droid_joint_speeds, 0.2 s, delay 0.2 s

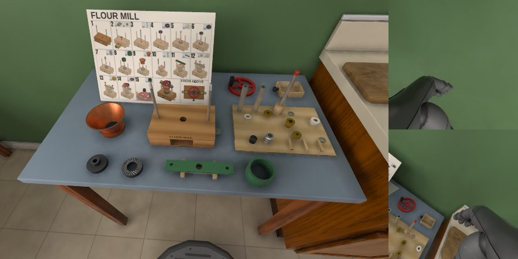R joints 129 51 -66 80 -97 109 -153, 489 -339 1250, 0 0 -100, 100 0 0, 96, tips 15 -12 123, 21 106 124, 4 106 125, -13 107 122, -28 104 102. L joints 107 46 -59 105 1 -48 -68, 573 240 1447, 45 33 83, -77 61 17, 96, tips 15 12 123, 21 -106 124, 4 -106 125, -13 -107 122, -28 -104 102. Torso joints 213. Base. Head 4 45. Camera 133 4 1292, 61 5 -79, 6 -100 -1

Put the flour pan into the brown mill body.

[0.02, -0.01, 0.00, -0.02, 0.00, 0.01, -0.01, 0.00, 0.000, 0.000, 0.000, 0.000, 0.000, 0.000, 0.000, 0.000, 0.000, 0.000, 0.000, 0.000, 0.000, 0.000, 0.000, -0.20, 0.22, 0.16, -0.05, -0.66, 1.16, -0.68, 0.00, 0.000, 0.000, 0.000, 0.000, 0.000, 0.000, 0.000, 0.000, 0.000, 0.000, 0.000, 0.000, 0.000, 0.000, 0.000, -0.005, 0.000, 0.000, 0.00, 0.00, 0.00]
